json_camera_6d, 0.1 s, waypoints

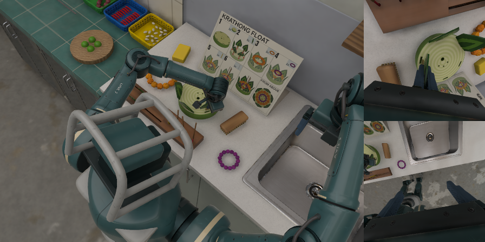R 330 57 724, 0 51 86, 75 57 -34, 110. L 115 -68 1313, -9 25 96, -31 -93 21, 5. Base. Camera 2109, 0 -51 -86
{"right": {"position": [0.330, 0.057, 0.724], "rotation": [0.661, -0.646, 0.381, 0.751, 0.567, -0.339], "gripper": 0.110}, "left": {"position": [0.115, -0.068, 1.313], "rotation": [-0.944, 0.283, -0.167, -0.315, -0.925, 0.211], "gripper": 0.005}, "base": [0.000, 0.000, 0.000]}

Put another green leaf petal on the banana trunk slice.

{"right": {"position": [0.329, 0.056, 0.724], "rotation": [0.661, -0.647, 0.381, 0.751, 0.567, -0.339], "gripper": 0.110}, "left": {"position": [0.114, -0.067, 1.315], "rotation": [-0.946, 0.281, -0.165, -0.312, -0.926, 0.212], "gripper": 0.000}, "base": [0.000, 0.000, 0.000]}
